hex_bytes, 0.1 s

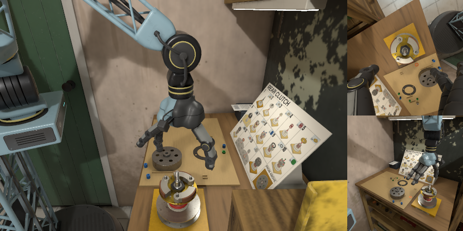R 13 361 468, 1 100 0, -86 1 51, 135, tips 0 -81 176, 30 124 157, 0 78 178, -30 125 157. Camera 570, -2 46 89, 100 4 0

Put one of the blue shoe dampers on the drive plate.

7C47FC7C98007FF83336C8008178048008008008007D3803800800800
